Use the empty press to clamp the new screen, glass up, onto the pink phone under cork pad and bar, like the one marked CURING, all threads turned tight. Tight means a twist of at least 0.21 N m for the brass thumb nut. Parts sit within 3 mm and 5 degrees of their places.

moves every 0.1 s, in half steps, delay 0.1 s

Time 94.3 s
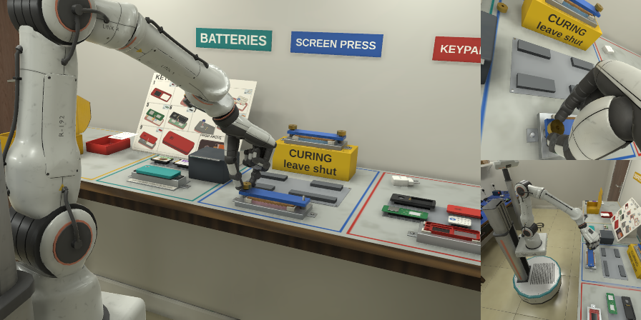C516 R506596539499600501586500550008t521547676i522589678m510564589r486560580l469559572e430494437

hold
hold
R498496499500520500500t506526491r499501499
R498496499500540500500
R498496499500546500500
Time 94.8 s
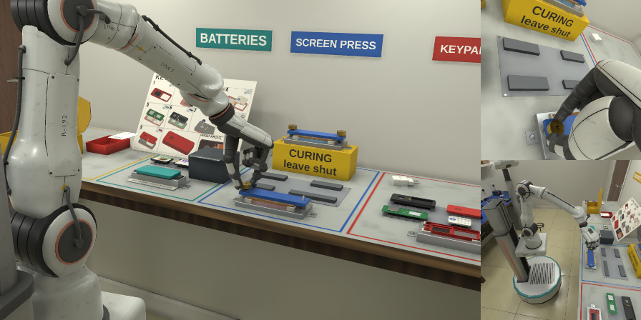C516 R506596539499600501593500536008t521547676i522589678m510564589r486560580l469559572e431494439

R497496501498546499500
R497496501498546499500
R497498501499546502500
R498498499499546502500
R497496501497542501500
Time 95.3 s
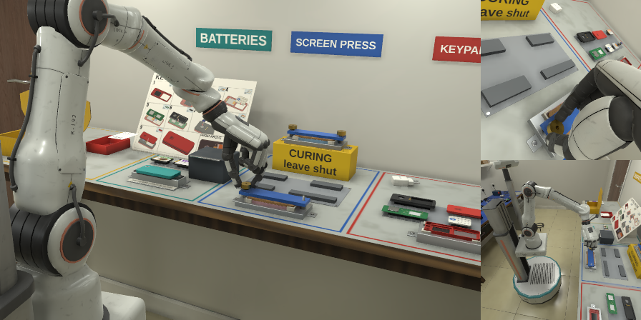C516 R506596540499600501600501493008t522547676i522589678m510564589r485561580l469559572e434496449

R497496501498528499500
hold
hold
R498498499499514502500
R498498499499528502500
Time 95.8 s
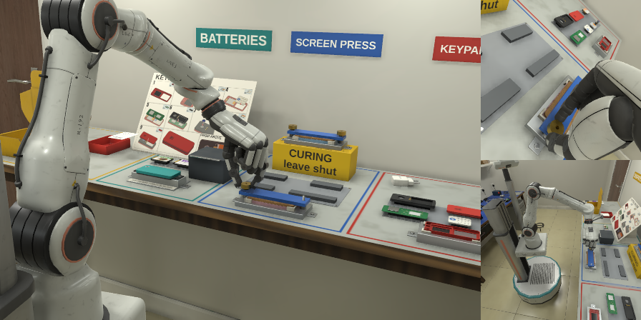C516 R506596540500600501597500475008t522547676i522589678m510564589r485561580l469559572e435498454

R497496501499532502500
R497498501500530500500
R498498499500520500500
hold
hold
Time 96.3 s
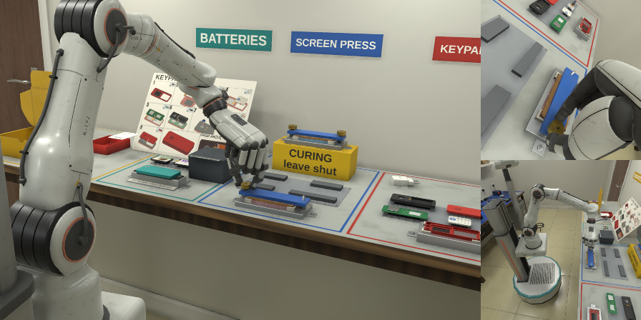C516 R506596540500600501589500454008t521547676i522589678m510564589r485561580l469559572e437500459

Rt504520494i503478493
Rt501507498i501493498
Rt500499500i500501500l500500501
Rt500499500i500501500l500500501
Rt500498500i500501500l501500500
Rt500498500i500501500l501500500
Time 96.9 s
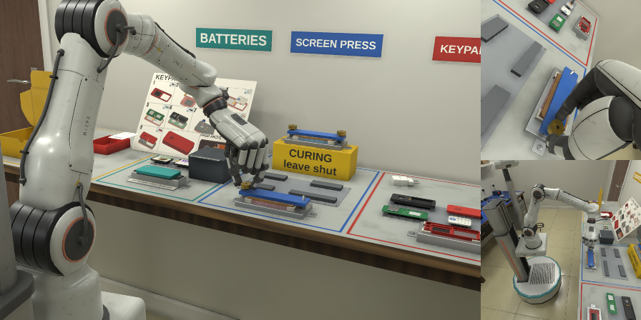C516 R506596540500600500589500454011t521545676i522592678m510564589r485561580l468559573e437500459

R498498499t500493500i500505500m500499502r500499502l501499501
Rt501492500i500507499m500501505l500500504
Rm499499508r501497508l500498504
Rt500496500i499501500m499500508r500498506l501498508
Rm499500508r500499504
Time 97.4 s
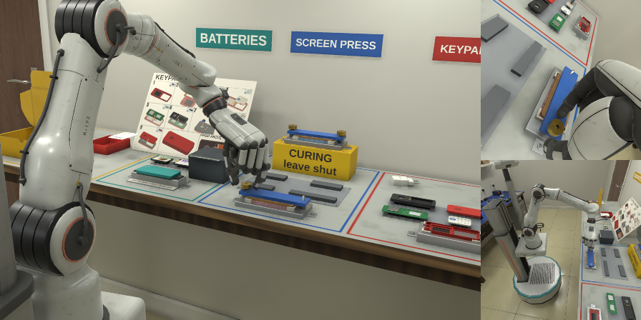C516 R506596540500600500589500453023t522537676i522599678m509563597r486558586l469557578e437500460

Ri500498500m500500503r500500503l500500504
Ri500498500m500500503r500500503l501500502
Rm500500503r500500503l501500502
Rr500500503
R499498497500494500500m500500503r500500503l500499502
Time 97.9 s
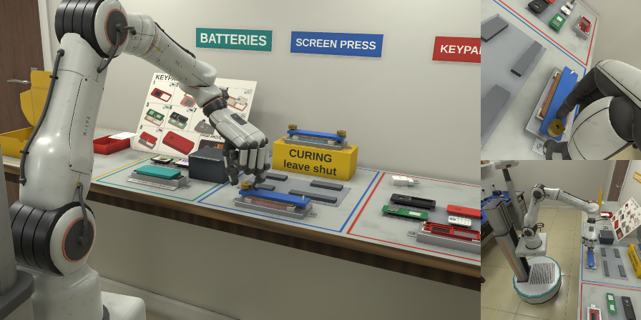C516 R506596540500600500589501453023t521536676i521598678m509563603r486558591l470556583e437500460

R499498497500458500500r500500503
R500498496500420500500m500499502l501499501
R499496494502404501500r500500501
R498496496503404499500m500500501
R499496497503420499500
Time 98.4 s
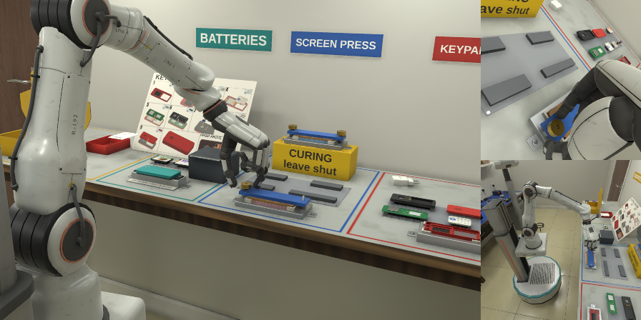C516 R506596540499600499598501519022t521536676i521598678m509561605r486557594l470555585e432495443

R500496496504440500500
R500498496504448500500
R499498497503450499500
R501496498503456499500
R502496497503460499500
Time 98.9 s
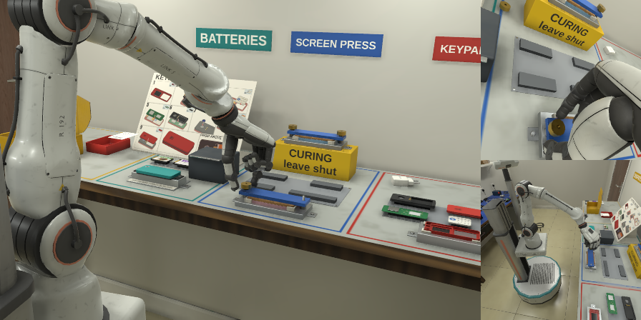C516 R506596539500600499576501564022t521536676i521598678m509562605r486557594l470555585e430494435

R502498497502462501500
R501500498502464501500
R501500498502464501500
R501498498502462501500
R501498498502462501500
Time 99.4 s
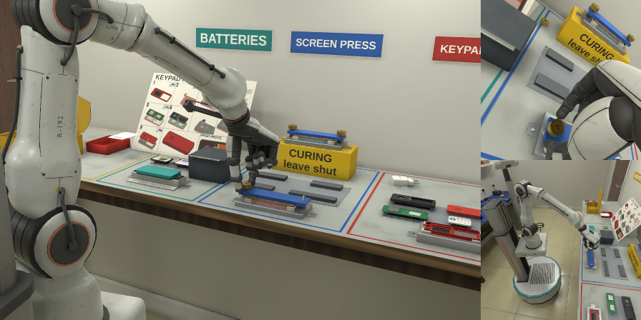C516 R506596539500600499549501587022t521536676i521598678m509562605r486557594l470555585e432494436

R501498498502462501500
R501500498502462501500
R500498500502460501500
R500498500501452503500
R500498500501444503500
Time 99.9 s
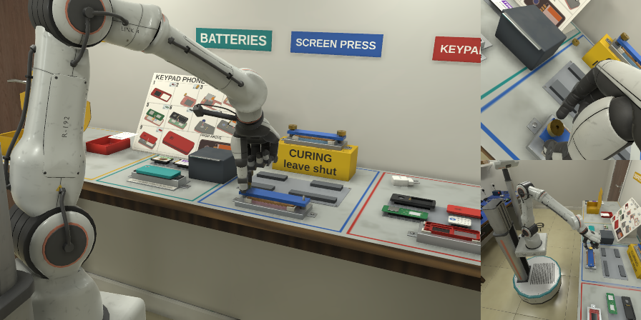C516 R506596539500600500511500599022t521536676i521598678m509562605r486557594l470555585e437495440

R501500498501440503500
R501500498501456503500
hold
hold
hold
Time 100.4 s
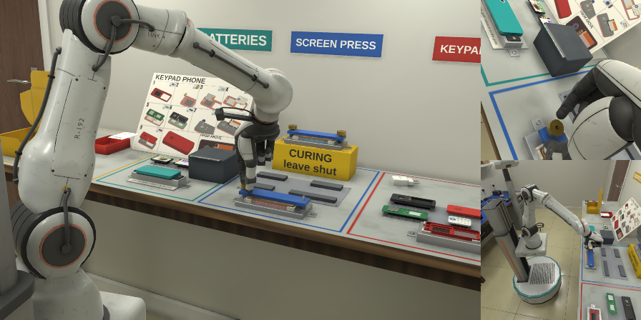C516 R506596539499600500481499598022t521536676i521598678m509562605r486557594l470555585e444497444

hold
Rt500502501i500496500
Rt500504501i500495500
Rt500504500i500494500
Rt500506500i500494500
Rt500506500i500494500
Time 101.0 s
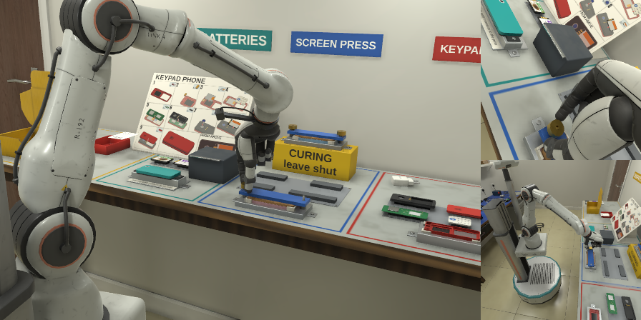C516 R506596539499600500481499598015t521540677i522592678m509562606r486557594l470555585e445497445

Ri500499500
Rt500505500
Rt500502499i500496499
Rt501512496i502484496m500500497r500500498l500501498
Rt502522493i504474492m500499495r500500496l501500496
R498498499500506500500t503529490i506468488r500500496l501500496
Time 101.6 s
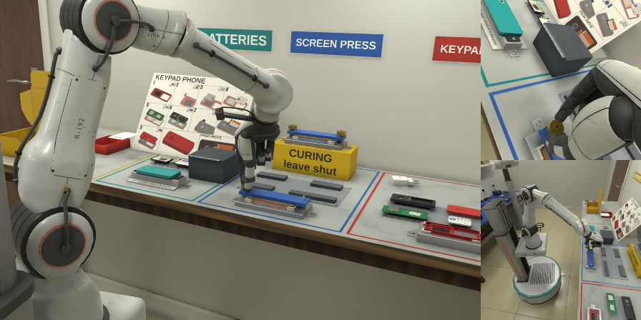C516 R506596539499600500481499598008t522546676i522589678m509562603r486557592l470556583e445497445

R499498497500528500500m500500495r500500496l501501496
R498498496500546500500t502529490m500500495r500500496l501501496
R497498498499554497500m500500496r500501496
R498498496499554497500t505528490m500500496r500501496l500501497
R498498496499550497500t508528490i502471489m500500496r500501496l500501497
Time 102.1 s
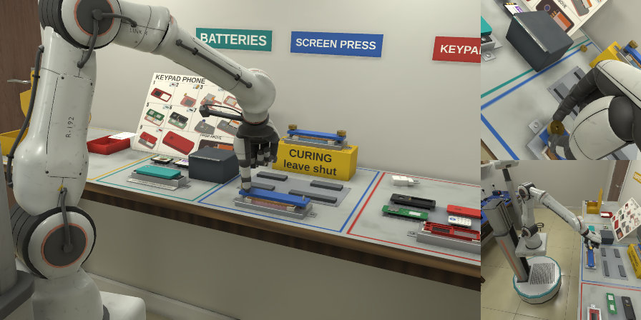C516 R506596540499600500521500598006t516547676i525588678m509562596r486558585l470557577e436495439

R499498497499546497500
R499496497501530498500t511528491m500500496r499501496l500501497
hold
Rt512528490m500501497r499502498l500501498
hold
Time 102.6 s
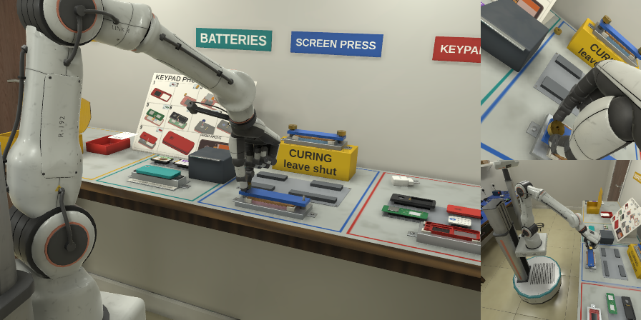C516 R506596540499600501542500591006t517547676i524588678m509562591r486559580l469559573e433494436

R499498497498502499500t512529490m500502498r500502499l500501499
R499498497498512499500
R499498497500524500500
R499498497500530500500t513529490
R499496497498530499500
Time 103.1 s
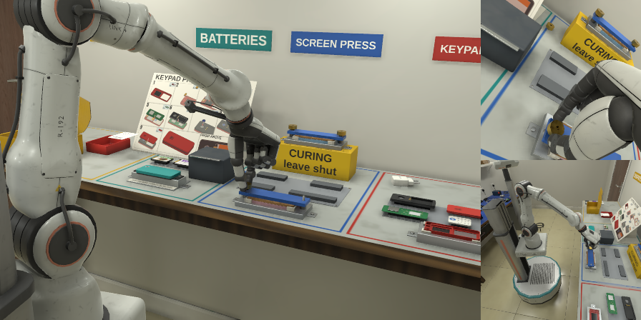C516 R506596539499600501555500584008t518547676i524588678m509564589r486561580l469560572e431494435

R498496499498522499500
hold
R499498497
Rt513529489
R499498497500502500500
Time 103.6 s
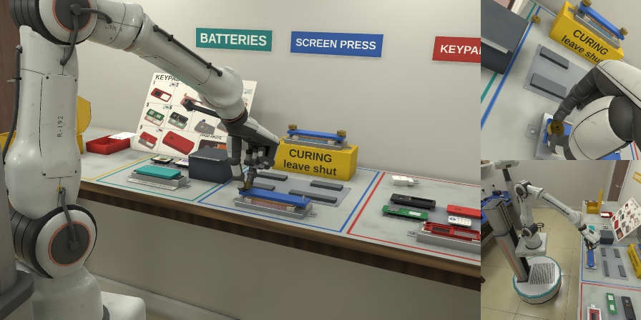C516 R506596539499600500562500579008t519547676i524588678m509564589r486561580l469560572e430494435

R499498497500512500500
R498498499500524500500
R498498499500522500500
Rt513529489i502471489
hold
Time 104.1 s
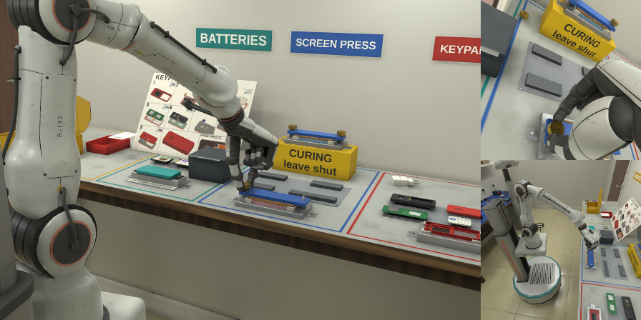C516 R506596540499600501571500571006t528548676i523588678m509564589r486561580l469560572e430494435

R500498496498502499500t504526490
Rt495517494
Rt489506498i505474490
R499498497500500500500t488505499
hold
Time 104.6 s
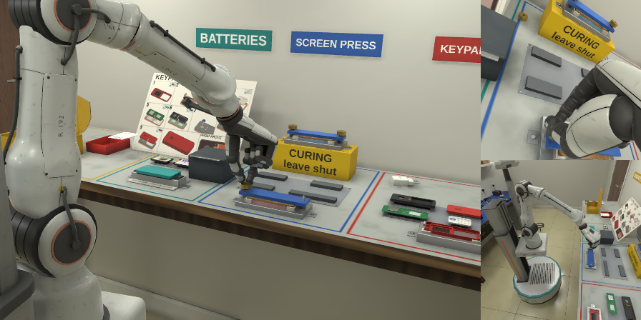C516 R506596542500600501571499570000t535566670i524581677m509564588r486561580l469560572e430494436

Rt490509497i503475490
Rt491511496
Rt491510496
Rt491506498i503482493m500500501
Rt492502500i502485495m500500502l501499501
Rt491496501i501491497m500500503r500499502l501499502
Rt489482503i499505500m500496506r500496505l501499503
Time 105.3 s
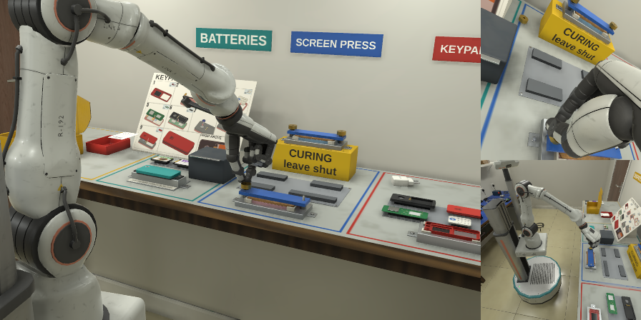C516 R506595542500600502571499570000t533566671i523579677m509564590r486560580l469559573e430494435

Rt489473505i498517502m499499513r500496509l501496508
Rt488469506i498519502m499499508r500498510l501497509
Rt487472504i499516501m499500504r500500508
Rt492483501i500506500m500500503r500501505l500501504
Rt499498500i500501500l500500502
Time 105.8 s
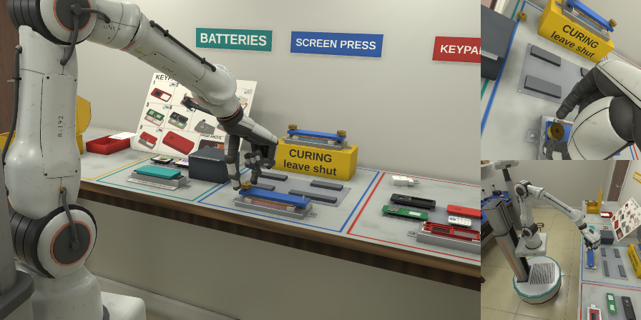C516 R506596540500600501571500570028t519530677i522600678m509561601r486557593l470556583e430494435

Rt502504500m500500503
Rt503506500m500501503
hold
Rl501500500
Rt500501500
hold
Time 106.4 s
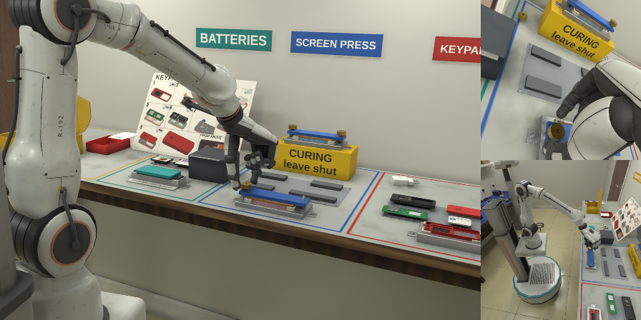C516 R506596541500600501571500570024t522535677i522599678m509562605r486557594l470555584e430494435

R500500496500488500500
R500500493499474502500
R501500491499466502500
R502500494500464500500
R502500494500464500500
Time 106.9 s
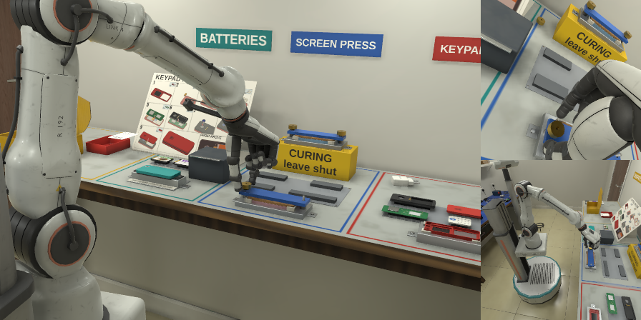C516 R506596539500600500553501585024t521535677i522599678m509562605r486557594l470555584e431494436

R502498497502462501500
R501498498502458501500
R501500498502458501500
R501500498502466501500
R501498498
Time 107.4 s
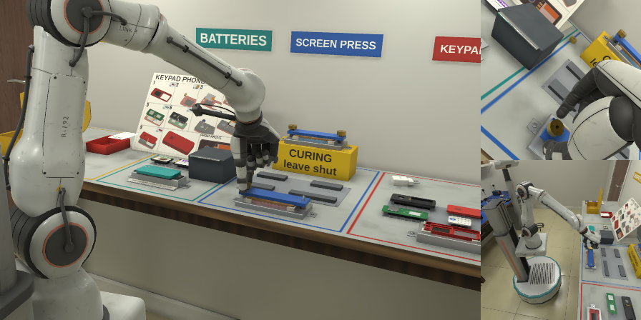C516 R506596539500600500519500598024t521535677i522599678m509562605r486557594l470555584e436495439

R502498497
hold
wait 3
Rt500502500i500497500
Rt500504500i500495500
R500498500t500504500i500495500
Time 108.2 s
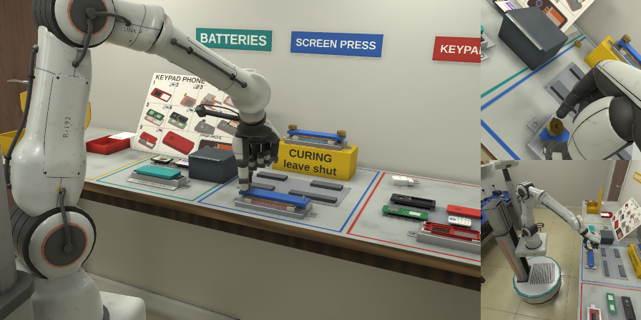C516 R506596539500600500518500598022t522536677i522598679m509562605r486557594l470555584e436495439

Rt500504500i500494500
Rt500504500i500494500
Rt500504500i500494500
Rt499504500i499499500
Rt499504500
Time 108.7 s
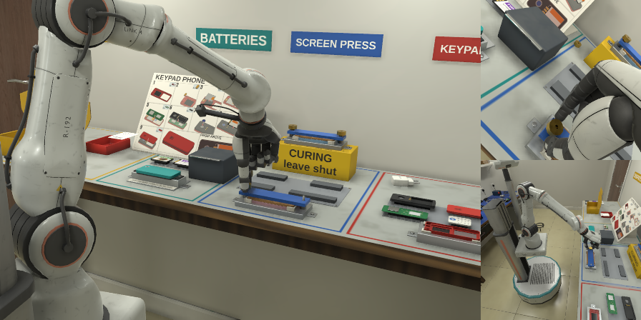C516 R507596539500600500518500598012t522543677i522592679m509562605r486557594l470555584e437495439

Rt500504500
Rt500504500i500499499
Rt500504499i501492498
Rt501514496i503481495m500499496r500500497l500500497
Rt503524491i505470490r500500496
Rt503528489i505468488m500500495r500500496l501501496
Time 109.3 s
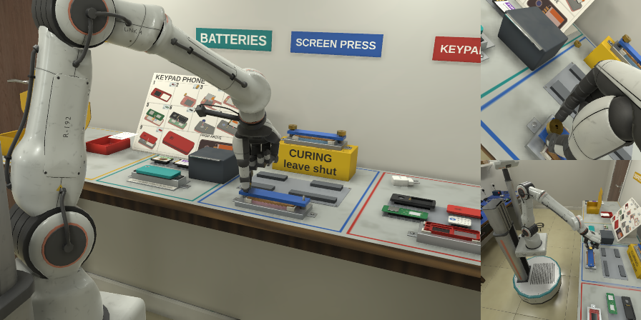C516 R507596539500600500518500598007t521547676i522590678m509562603r486557591l470556582e437495439

Ri505468488m500500495r500500496l501501496
R497498498500512500500t503528490r500500496
R497498498500526500500m500500496r500501496l500501497
R497498498500532500500m500500496r500501496l500501497
R497498498500532500500
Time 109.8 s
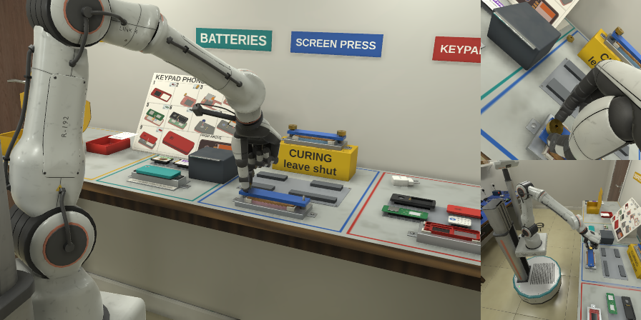C516 R507596539499600501533500594007t519548676i522589678m509562596r486558585l470557577e434494437

R497498498500520500500t506528490m500500496r499501496l500501497
Rm500500496r499501496l500501497
hold
Rt508528490i505470489m500501497r500502498l500501498
R497498498500504500500
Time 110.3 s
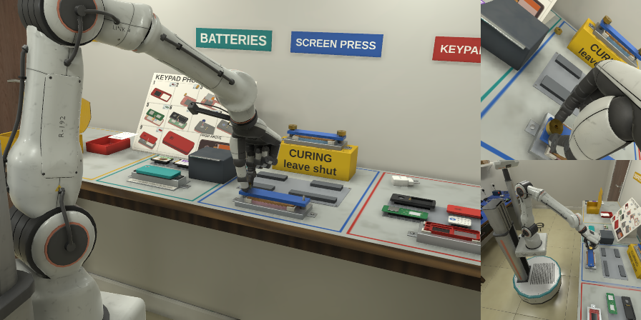C516 R507596539500600501541500591006t518548676i522589678m509563591r486559580l469559573e433494436

R497498498500516500500
R497498498500530500500
R497496498500526500500t509528490m500501499r499501499
hold
R498498499t511528490
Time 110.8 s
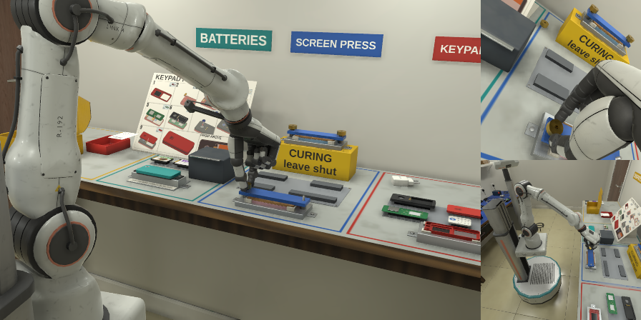C516 R506596539500600501555499584007t517548676i522589678m509564589r485561579l469559572e431494435

hold
hold
R498498499499512502500
R497498498499528502500t512528490
R497498498498534499500
R497496498498522499500
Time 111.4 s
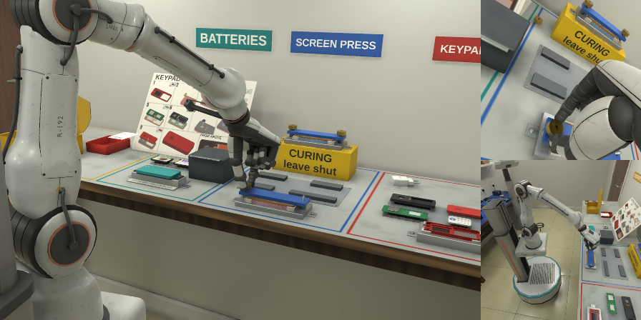C516 R507596539499600501565500576007t517548676i522589678m509564589r485561579l469559572e430494435

R496496500
R493498503500502500500
hold
hold
R498498499500500500500
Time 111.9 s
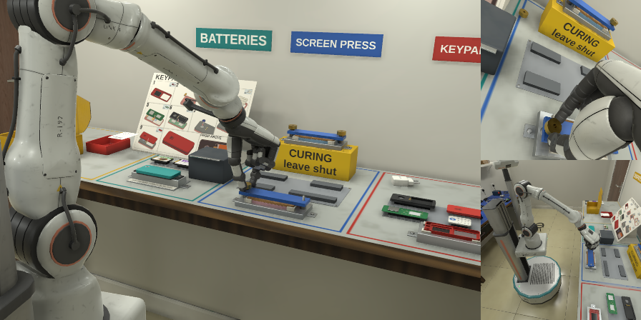C516 R507596538500600500570500572006t519548676i522588678m509564589r485561579l469559572e430494435

Rt511528490i505471490
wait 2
Rt508522492i504477492
Rt503509498i501491498
Rt500499500i500501500
Rt500499500i500501500
R496500502t501498500i500501500
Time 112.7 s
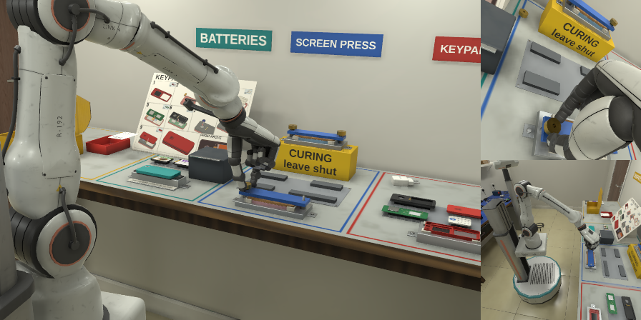C516 R507596538500600500570500572009t520546676i521590679m509564589r485561579l469559572e430494435

Rt501498500i500501500r501500500l499500500
Rt501495500i500504499m500499502r501499501l500499501
Rt501490500i500508499m500497505r501500505l500498505
Rm500496508r500498505l502496506
Rt501495500i500503500m499499509r500497509l501498507
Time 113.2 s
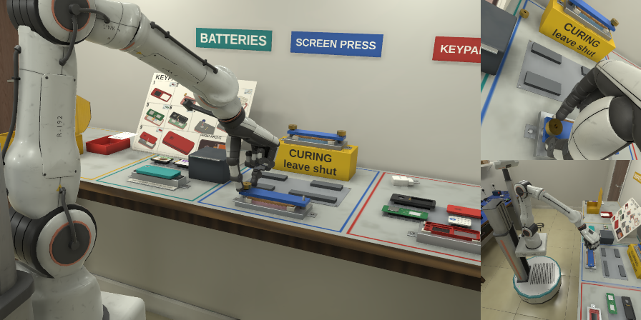C516 R507596539500600500570500572021t521537676i521598678m510561594r486560584l469557576e430494435

Rm499500509r499498507l501500505
Rm500501507r499500505l501500504
Rm500500503r500500503
Rm500501503r500500503l500500502
Ri500499500l500500502
R499498497500498500500r500500502
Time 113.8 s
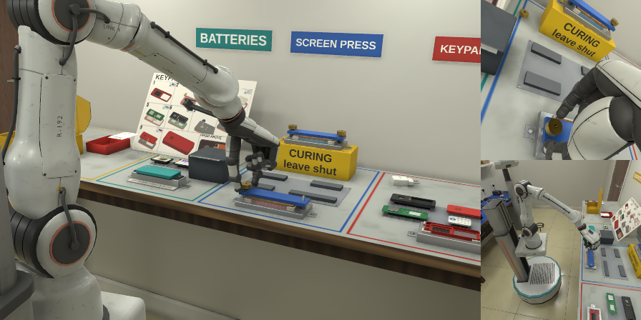C516 R507596539500600500570500572023t522536676i522598678m509561604r486558592l469556583e430494435

R498498499500486500500l501499501
R497498501500472500500m500500501
R499498502502466501500
R500498500502464501500
R498498499500462500500
